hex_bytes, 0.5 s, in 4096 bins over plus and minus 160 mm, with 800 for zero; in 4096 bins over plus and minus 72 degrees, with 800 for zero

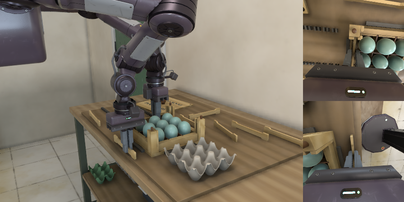R -89 386 814, 0 100 0, -87 0 -49, 5. L 6 351 1008, 0 100 0, 49 0 -87, 12. Base. Camera 416, -1 28 96, 100 3 0

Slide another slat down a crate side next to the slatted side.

8077F6606800800800FFF7276B66417FC803706DAF800800800
